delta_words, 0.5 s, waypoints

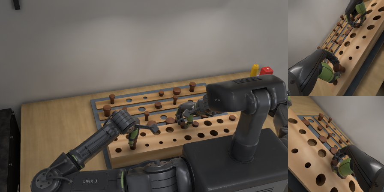R 194 935 1015, -5 100 4, -53 -6 85, 14, tips 15 33 124, 24 63 124, 6 61 124, -10 43 56, -22 41 51. L -17 911 895, -1 100 4, -18 4 -98, 24, tips 13 -27 124, 24 -65 125, 6 -66 125, -10 -43 56, -22 -42 51. Base. Camera 1035, 2 61 79, 100 -3 0

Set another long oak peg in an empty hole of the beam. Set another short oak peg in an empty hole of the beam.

R left 1 up 12 away 1 tipright 1 open 7t500496500i500505500m500505500r500499500l500500500 L up 10 away 1 tipright 1 open 8t500505500i500495500m500495500r500501500l500500500 B500500500
